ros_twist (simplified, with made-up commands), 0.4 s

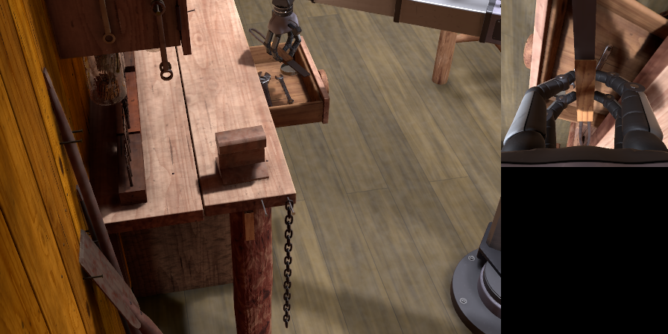R 152 -917 904, 0 0 -100, 88 -47 0, 22, tips 19 -17 146, 18 21 146, -18 20 146, -18 -19 146. Camera 1784 -86 2090, -63 -37 -68, -49 87 -2

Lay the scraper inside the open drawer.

twist: {linear: {x: 0.000, y: 0.000, z: -0.101}, angular: {x: 0.00, y: 0.00, z: 0.00}}
gripper: {position: 0.007}
thumb: {thumb_x: 0.000, thumb_y: 0.000, thumb_z: 0.000}
index: {index_x: 0.000, index_y: 0.000, index_z: 0.000}
middle: {middle_x: 0.000, middle_y: 0.000, middle_z: 0.000}
ring: {ring_x: 0.000, ring_y: 0.000, ring_z: 0.000}
